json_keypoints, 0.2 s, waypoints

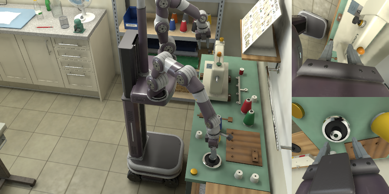R 428 -428 82, 17 -6 -98, 8 100 -5, 71. L 298 250 327, 14 3 -99, 97 22 14, 44. Base. Camera 317 -1484 1418, -18 72 -67, 98 21 -4
{"right": {"points": [407.9, -420.8, 200.4, 424.7, -473.1, 84.5, 432.2, -382.8, 80.3]}, "left": {"points": [282.2, 245.9, 446.0, 329.3, 256.8, 331.6, 267.6, 242.8, 322.7]}, "base": [0.0, 0.0, 0.000]}

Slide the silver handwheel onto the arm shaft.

{"right": {"points": [413.4, -433.9, 190.2, 420.3, -481.6, 71.3, 422.8, -390.9, 69.7]}, "left": {"points": [282.2, 245.8, 446.1, 329.1, 256.8, 331.6, 267.5, 242.9, 322.8]}, "base": [0.1, 0.0, 0.000]}
